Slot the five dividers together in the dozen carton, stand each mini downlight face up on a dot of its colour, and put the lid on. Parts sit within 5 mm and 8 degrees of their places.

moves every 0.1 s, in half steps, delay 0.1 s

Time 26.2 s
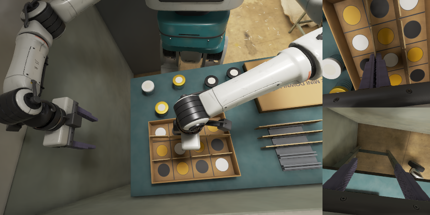C566 R415625279500600500492500600090e398565351 L501644277500600500502500400002e568554303

L500528500
L500520498
L500512500500500500518
hold
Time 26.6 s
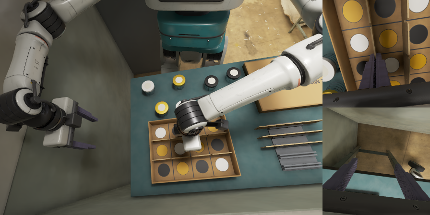C566 R415625279500600500492500600090e398565351 L501650277500600500509500400002e567557303

L500502500
L500502500
hold
hold
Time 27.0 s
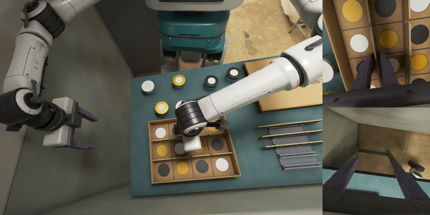C566 R415625279500600500492500600090e398565351 L501650277500600500509500400020e567557303

L500496500
L500480500
L500460500
L506442500
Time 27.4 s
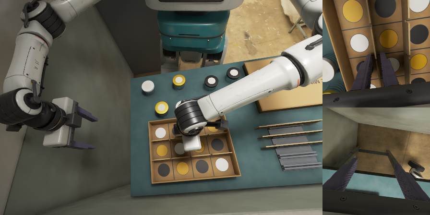C566 R415625279500600500492500600090e398565351 L501649277500600500509500400020e567556303

L518432500
L558442501500500500500
L600464500
L622484498e608480520
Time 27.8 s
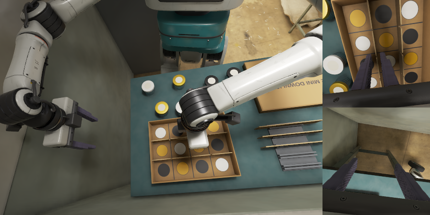C566 R415625279500600500492500600090e398565351 L507636277500600500509500400020e575549304

L626496500e609488528
L626500502e607498534
L628500500e603504540
L628500500e597508546
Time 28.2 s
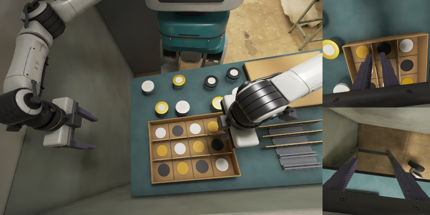C566 R415625279500600500492500600090e398565351 L534634277500600499509500400020e599547310

L626500500e591512552
L626502500e583514557
L624500498
L616500500
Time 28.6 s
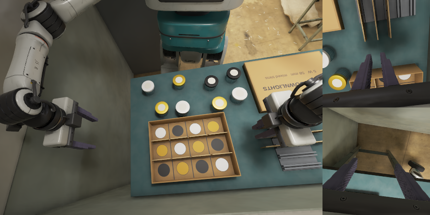C566 R415625279500600500492500600090e398565351 L562634277499600500509500400020e620549322

L600500500
L576500499
L550500499
L524500500
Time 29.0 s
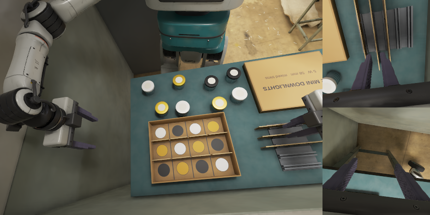C566 R415625279500600500492500600090e398565351 L584634277499600500509500400020e633554333

L508500500
hold
hold
L516502500
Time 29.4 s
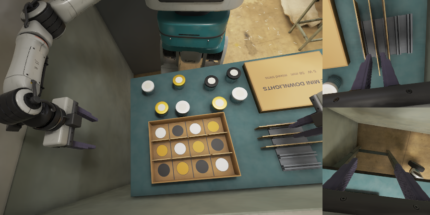C566 R415625279500600500492500600090e398565351 L587634277500600500509500400020e634555335

L534508501
L538526503
L530544503500502500500
L516556502
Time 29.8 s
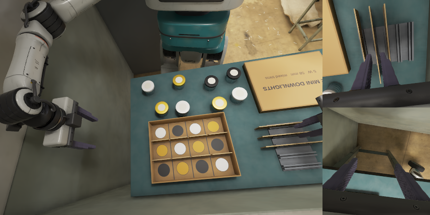C566 R415625279500600500492500600090e398565351 L594638277500600500509500400020e636557338

L504558500
L500546498
L500532500500498500480
L500516500
